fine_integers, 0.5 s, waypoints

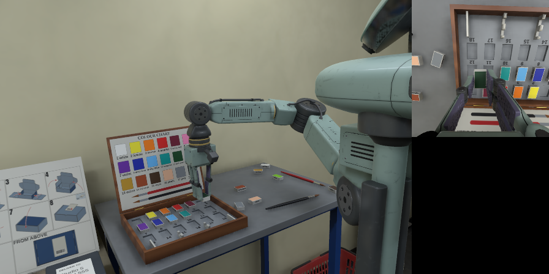R 603 244 78, 0 0 -100, -14 99 0, 24. Base. Camera -176 548 422, 90 -38 -20, -40 -92 -6
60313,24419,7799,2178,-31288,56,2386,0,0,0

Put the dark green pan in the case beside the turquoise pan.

60113,26535,5256,2093,-31318,-62,1502,-26,1,-1
